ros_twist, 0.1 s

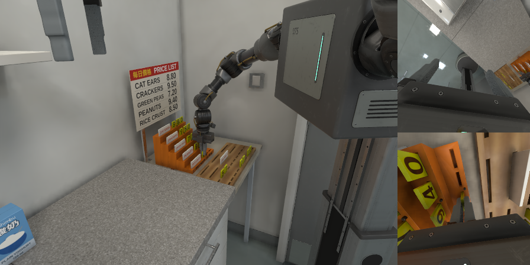R 358 -544 848, 1 0 -100, -87 49 -1, 5. L 563 220 1422, 0 0 -100, 0 -100 0, 110. Base. Camera 405 584 1435, -2 -92 -38, -100 3 -2

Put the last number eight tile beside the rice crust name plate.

right_twist: {linear: {x: 0.000, y: 0.000, z: 0.000}, angular: {x: 0.00, y: 0.00, z: 0.00}}
right_gripper: {position: 0.024}
left_twist: {linear: {x: 0.000, y: 0.000, z: 0.000}, angular: {x: 0.00, y: 0.00, z: 0.00}}
left_gripper: {position: 0.110}
cmd_vel: {linear: {x: 0.000, y: 0.000}, angular: {z: 0.00}}
